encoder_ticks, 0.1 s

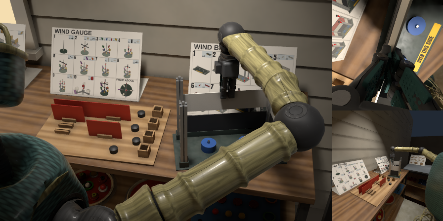R joints 112 42 73 87 107 90 -78, 829 -245 203, -1 0 -100, -86 -50 1, 3. Torso joints 516. Base. Camera -322 -611 1040, 70 38 -61, 45 -89 -3
3327,2523,2878,3037,3264,3072,1164,3,516,0,0,2048

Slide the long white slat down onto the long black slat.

3320,2525,2874,3044,3258,3062,1166,0,516,0,0,2048
